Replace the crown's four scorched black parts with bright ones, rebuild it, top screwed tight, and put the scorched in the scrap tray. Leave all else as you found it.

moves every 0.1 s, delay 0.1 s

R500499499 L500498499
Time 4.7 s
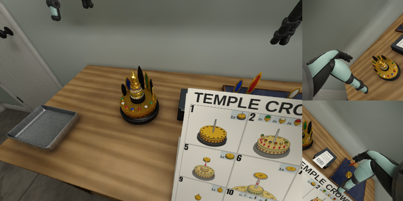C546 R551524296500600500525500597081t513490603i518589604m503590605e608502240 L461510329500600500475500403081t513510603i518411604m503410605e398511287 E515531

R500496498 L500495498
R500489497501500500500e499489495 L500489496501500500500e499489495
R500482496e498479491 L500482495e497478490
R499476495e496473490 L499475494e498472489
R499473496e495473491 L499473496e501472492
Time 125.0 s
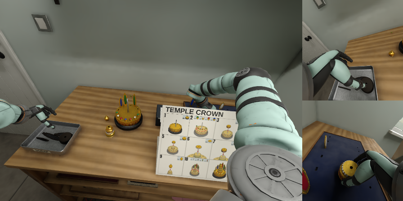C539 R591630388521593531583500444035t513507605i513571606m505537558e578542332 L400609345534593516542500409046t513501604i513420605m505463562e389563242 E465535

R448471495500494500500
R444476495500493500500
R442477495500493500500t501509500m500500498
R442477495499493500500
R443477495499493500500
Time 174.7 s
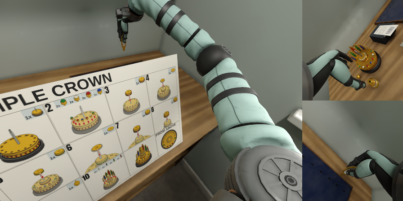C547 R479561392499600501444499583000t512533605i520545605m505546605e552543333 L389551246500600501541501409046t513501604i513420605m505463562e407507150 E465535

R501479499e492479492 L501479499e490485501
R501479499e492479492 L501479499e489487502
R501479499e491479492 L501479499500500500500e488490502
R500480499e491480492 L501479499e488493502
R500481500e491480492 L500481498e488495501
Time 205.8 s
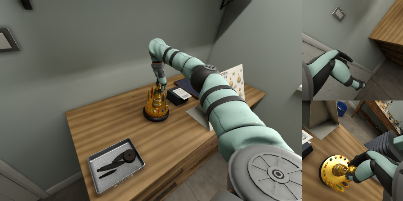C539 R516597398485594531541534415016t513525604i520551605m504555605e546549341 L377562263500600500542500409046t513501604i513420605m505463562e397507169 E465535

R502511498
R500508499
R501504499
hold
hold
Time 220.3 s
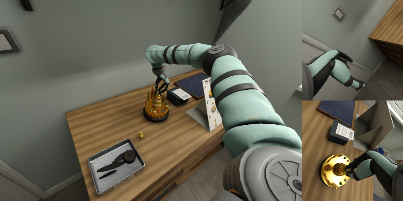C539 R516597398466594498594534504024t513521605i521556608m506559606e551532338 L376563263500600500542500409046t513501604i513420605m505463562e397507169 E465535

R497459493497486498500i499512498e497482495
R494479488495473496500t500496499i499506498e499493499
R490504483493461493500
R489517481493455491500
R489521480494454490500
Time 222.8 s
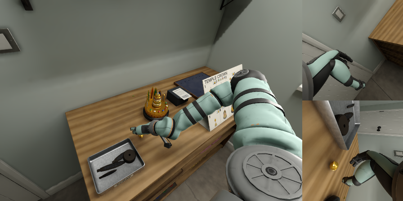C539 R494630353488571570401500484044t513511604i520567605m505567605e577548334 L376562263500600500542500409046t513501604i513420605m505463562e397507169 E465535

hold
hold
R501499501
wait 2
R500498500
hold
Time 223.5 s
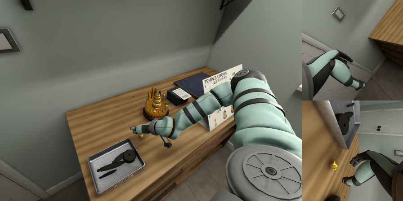C539 R495630354489571570401500484044t513511604i520567605m505567605e577548334 L376562263500600500542500409046t513501604i513420605m505463562e397507169 E465535

hold
R500506499t500504500i500499500m500499500
R500513498t501511499i500495499m500495499
R500517498t500505500i500498500m500498500
R501518499t500498500
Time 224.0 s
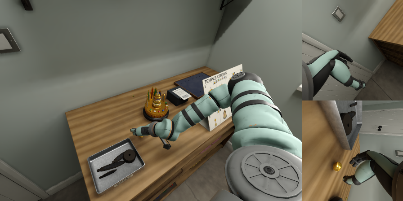C539 R494635354489571570401500484034t513518604i520564605m505564605e575552335 L376562263500600500542500409046t513501604i513420605m505463562e397507169 E465535

R501518499
R500516499m500501500
R500509499
R501502499
hold
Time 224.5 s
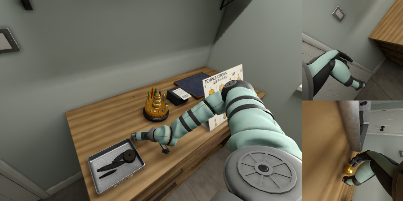C539 R494642353488571570401500484040t513513604i520565605m505566605e574558335 L376562263500600500542500409046t513501604i513420605m505463562e397507169 E465535

hold
Rt500503500i500497500m500497500
Rt500505500i500495500m500495500
hold
Rt500504500i500495500m500495500
Rt500504500i500495500m500495500
Ri500495500m500495500
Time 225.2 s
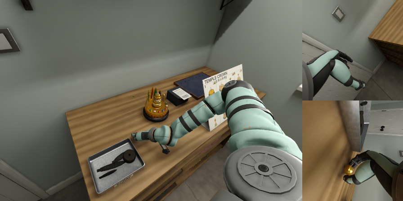C539 R494642353489571570401500484031t513517604i520560605m505561605e574558335 L376562263500600500542500409046t513501604i513420605m505463562e397507169 E465535

Rt500503500i500495500m500495500
Rt500503500i500495500m500495500
Rt500499500i501500500m500495500
Ri500501500m500495500
Rt500504499i500497499m500499499
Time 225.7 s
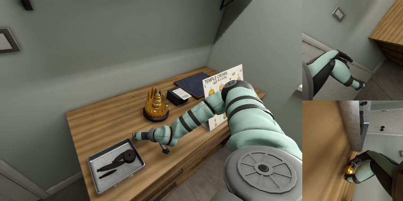C539 R494642353488571570401500484023t513519604i520555606m505554605e574558335 L376562263500600500542500409046t513501604i513420605m505463562e397507169 E465535

Rt501512497i499493498m500497498
R501497500t501513497i499493498
R501489499t501510498i499495499e499491501
R500479499t501511498i499493498m500496498
R500471499499501500500t501513497i499492498m499495498
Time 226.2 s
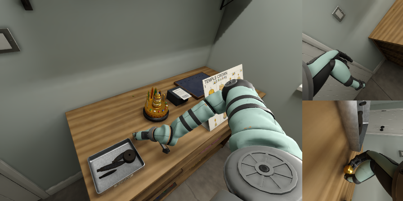C539 R494639353489571570401500484020t513521604i520555605m506553605e575554335 L376562263500600500542500409046t513501604i513420605m505463562e397507169 E465535

R500469500497504500500
R501477503488514499500t501514497i498491498m499494498
R501488506478525499500
R501494508473531502500t502516496i498490497m500494498e486485504
R501497508472533506500t502518495i499489496m500493497e489488503
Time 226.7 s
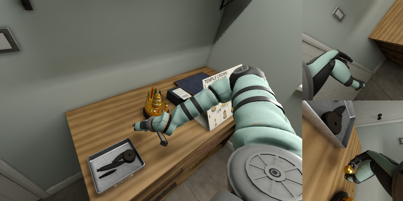C539 R495629355505585552401499511019t512522604i520554606m505552605e573544336 L376562263500600500542500409046t513501604i513420605m505463562e397507169 E465535

R503498508472534509500e495492501
R505498508474534512500e502497499
R506498507476533516500e507503497
R507500507479533519500e515506495
R507500507482533522500
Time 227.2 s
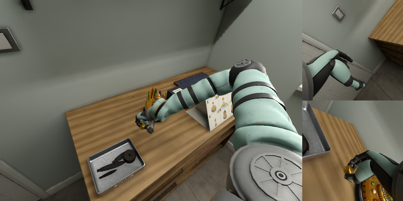C539 R497629357502600503424500565018t512522604i521554605m505551604e574542335 L376562263500600500542500409046t513501604i513420605m505463562e397507169 E465535

R507501506484532524500
R508501505487532525500
R508503504491531525500
R505510502495524520500t504518495i497489497
R503517500498516514500
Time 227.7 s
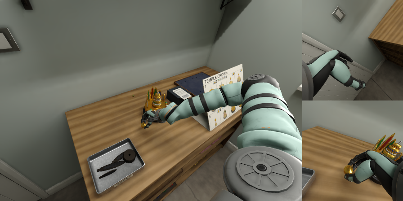C539 R499631361450586490480500598018t512522604i521554605m505551604e587555329 L376562263500600500542500409046t513501604i513420605m505463562e397507169 E465535

R501518499500508508500
R501515499
R500513499
R500512499500500500500
R501507499
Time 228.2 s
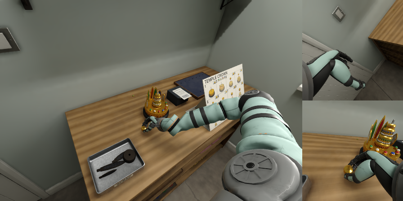C539 R499639361441581495491500600019t513522604i520554606m505551605e587563328 L376562263500600500542500409046t513501604i513420605m505463562e397507169 E465535

hold
R500498499
Rt502518495i498488496m500494498
hold
hold
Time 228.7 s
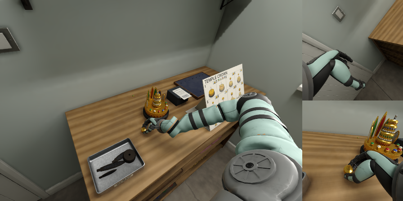C539 R499641361441581495491500600019t513522604i520555606m505551605e587565328 L376562263500600500542500409046t513501604i513420605m505463562e397507169 E465535

hold
hold
R500498498
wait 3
Rt501518495
R501499500
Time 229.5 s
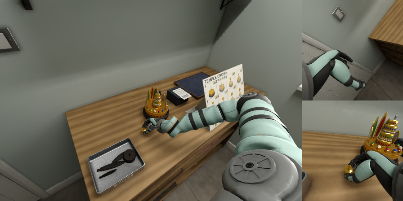C539 R499641361441581495491500600019t513522604i519555606m505551605e587565328 L376562263500600500542500409046t513501604i513420605m505463562e397507169 E465535

R501500500
R500500499
R500500499
R501500499
R501500499
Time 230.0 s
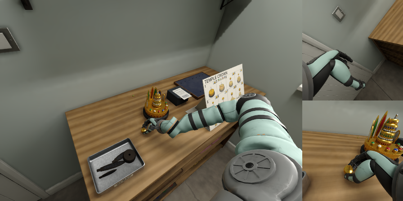C539 R499642361441581495491500600019t512522604i519554606m505552605e587566328 L376562263500600500542500409046t513501604i513420605m505463562e397507169 E465535

R500501499
hold
R501501499
R500499500
R501499499
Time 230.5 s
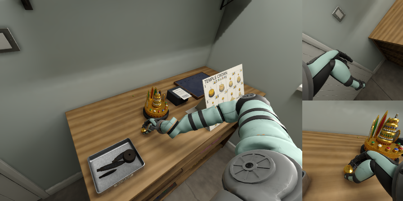C539 R499642361441581495491500600018t513522604i519554606m505552605e586566328 L376562263500600500542500409046t513501604i513420605m505463562e397507169 E465535

R501499499
hold
hold
hold
R501498499t501514496i499490497m500495498
Rt500505499i500496499m500498499
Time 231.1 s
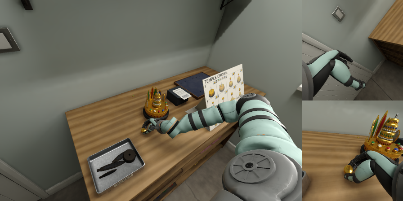C539 R499642361441581495491500600018t513522604i519554606m505552605e587566328 L376562263500600500542500409046t513501604i513420605m505463562e397507169 E465535

Rt500499500i500501500m500501500
Rt500499500
Rt500499500i499502500m500502500
R500496499t500498500i499502500m500503500
R500487499t500495500i500506500m500507500
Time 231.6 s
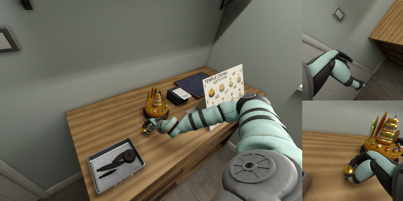C539 R499642361441581495491500600023t512520605i519557606m505554605e587565327 L376562263500600500542500409046t513501604i513420605m505463562e397507169 E465535

R500477499t501490500i500510500m500512500
R500467500499500497500t501492500i501510499m500512500
R499463500497501493500t500495500m501508500
R497475500492503482500t500499500i500502500
R496490500486504472500
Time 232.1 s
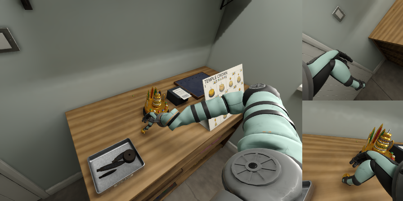C539 R499629361445584494492502600043t513511605i520567605m505567605e587555328 L376562263500600500542500409046t513501604i513420605m505463562e397507169 E465535

R496498500483503468500
R496500500483502470500e454487519
R497499499486502477500
R498498499490501485500
R500499499495500492500
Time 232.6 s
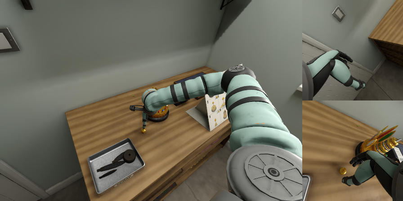C539 R499628361490595470506530595044t513511605i519567606m506567605e569547337 L376562263500600500542500409046t513501604i513420605m505463562e397507169 E465535

hold
R500498499500500499500
hold
hold
R499507500t500501500
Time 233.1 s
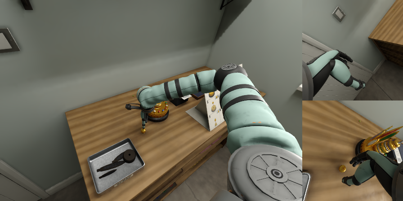C539 R498628360497594466509534594044t513511605i519567606m506567605e564547338 L376562263500600500542500409046t513501604i513420605m505463562e397507169 E465535

R498515501t500506499i500497499m500497499
R499521501t500502500i501498500m500498500
R499524499t500507499i500496499m500497499
R500521499t500499500i501500500m500500501
R501516499t500498500i500501500
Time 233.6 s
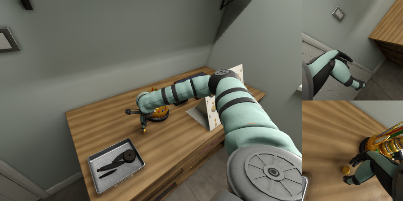C539 R498637361498594466509534593038t513515604i520565605m506565605e561552339 L376562263500600500542500409046t513501604i513420605m505463562e397507169 E465535

R501508499
hold
hold
hold
hold
Re492489502
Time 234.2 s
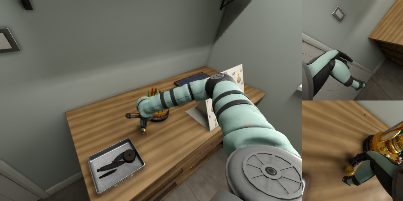C539 R497642361497594466509534594040t513513604i520565605m506566606e560555339 L376562263500600500542500409046t513501604i513420605m505463562e397507169 E465535

Re486480503
Re484477502
Re482477501
Re478479501
Re476480500
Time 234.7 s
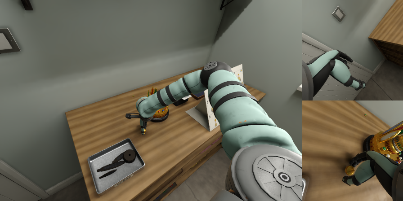C539 R497642361497594466508534594040t513513604i520565605m506566606e554546340 L376562263500600500542500409046t513501604i513420605m505463562e397507169 E465535

Re479484499
R501499500
hold
hold
hold
Rt500501500m500499499
